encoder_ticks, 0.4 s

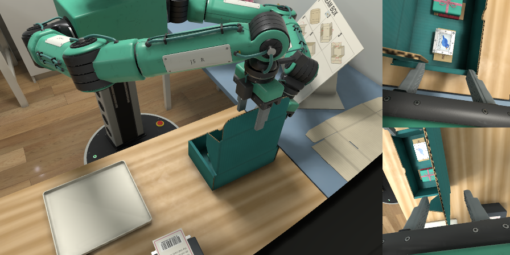R joints 110 -1 -89 48 105 -104 -31, 687 42 1079, 0 -1 -100, 99 -13 0, 60. L joints 81 48 -75 93 107 -82 -55, 617 202 887, -6 -46 -88, -99 15 -1, 72. Torso joints 497. Base. Camera 1005 -369 1585, -54 40 -74, 59 81 1
3303,2036,1034,2595,3242,864,1693,60,2968,2597,1200,3106,3262,1111,1422,72,497,0,0,2048

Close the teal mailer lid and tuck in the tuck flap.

3301,2028,1034,2583,3239,865,1689,60,2962,2596,1193,3106,3251,1115,1420,73,496,0,0,2048
